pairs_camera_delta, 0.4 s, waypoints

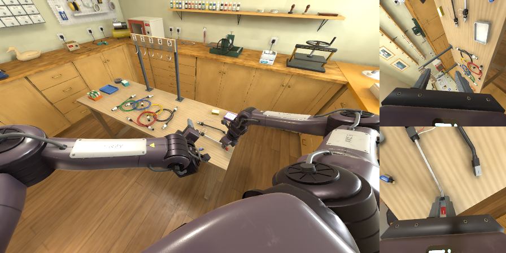R 216 120 784, -11 56 82, 83 -41 38, 11. L -21 3 556, -5 -52 85, -59 70 39, 60. Camera 670, 0 -69 -73

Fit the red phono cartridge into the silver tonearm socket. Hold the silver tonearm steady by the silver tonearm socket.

R: position x=+0 y=+1 z=+0 rotation rx=-0.6 ry=+0.4 rz=-0.3 grip=+19 | L: position x=+0 y=+0 z=+0
